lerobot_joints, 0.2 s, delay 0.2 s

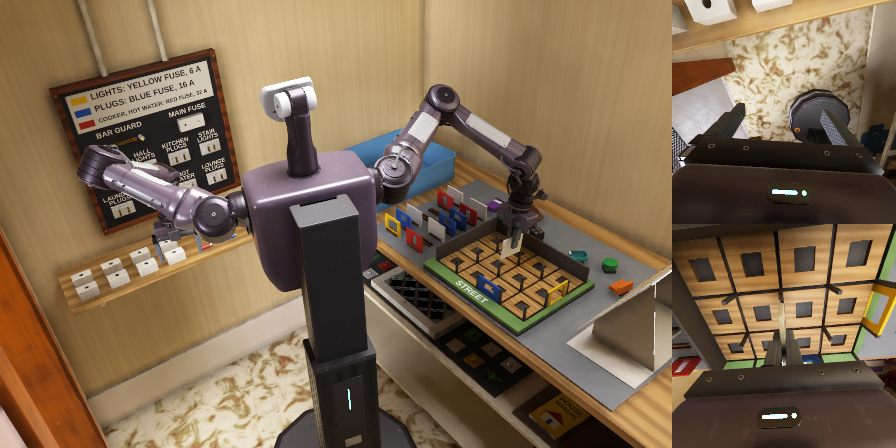R joints 118 43 100 100 59 20 19, 98 -624 138, -3 10 -99, -96 -28 0, 5. L joints -45 129 21 108 -53 16 136, 443 350 151, 0 0 -100, 0 -100 0, 110. Torso joints 750. Base. Camera -1098 226 1189, 80 -20 -56, -30 -95 -8
{"right_j1.pos": 117.8, "right_j2.pos": 43.4, "right_j3.pos": 100.4, "right_j4.pos": 99.6, "right_j5.pos": 59.2, "right_j6.pos": 20.3, "right_j7.pos": 19.0, "right_grip.pos": 5, "left_j1.pos": -45.4, "left_j2.pos": 128.6, "left_j3.pos": 21.1, "left_j4.pos": 108.4, "left_j5.pos": -52.9, "left_j6.pos": 15.6, "left_j7.pos": 135.9, "left_grip.pos": 100, "t1.pos": 750.3, "forward.pos": 0.0, "left.pos": 0.0, "turn_left.pos": 0.0}

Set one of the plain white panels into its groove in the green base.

{"right_j1.pos": 116.4, "right_j2.pos": 44.6, "right_j3.pos": 103.2, "right_j4.pos": 99.3, "right_j5.pos": 57.0, "right_j6.pos": 17.5, "right_j7.pos": 18.1, "right_grip.pos": 0, "left_j1.pos": -45.4, "left_j2.pos": 128.6, "left_j3.pos": 21.2, "left_j4.pos": 108.4, "left_j5.pos": -52.9, "left_j6.pos": 15.6, "left_j7.pos": 135.9, "left_grip.pos": 100, "t1.pos": 750.2, "forward.pos": 0.0, "left.pos": 0.0, "turn_left.pos": 0.0}
